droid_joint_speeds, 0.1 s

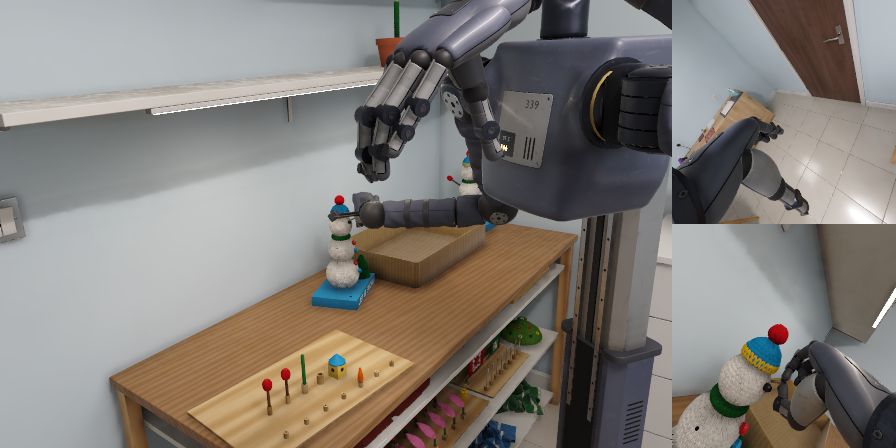R joints -29 15 40 101 -52 -69 91, 149 -710 1003, -15 -67 -73, -18 -70 69, 0, tips 18 35 106, 18 56 108, 7 44 66, -10 42 59, -22 41 54. L joints 89 72 -49 114 82 -98 37, 471 351 1398, 0 0 -100, -100 0 0, 96, tips 15 12 123, 21 -106 124, 4 -106 125, -13 -107 122, -28 -104 102. Torso joints 894. Camera 694 764 1489, -29 -91 -30, -95 32 -5

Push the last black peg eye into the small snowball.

[0.02, 0.01, -0.01, -0.02, 0.00, 0.00, -0.01, 1.00, 0.000, 0.000, 0.000, 0.000, 0.000, 0.000, 0.000, 0.000, 0.000, 0.000, 0.000, 0.000, 0.000, 0.000, 0.000, 0.00, 0.00, 0.00, 0.00, 0.00, 0.00, 0.00, 0.00, 0.000, 0.000, 0.000, 0.000, 0.000, 0.000, 0.000, 0.000, 0.000, 0.000, 0.000, 0.000, 0.000, 0.000, 0.000, 0.000]
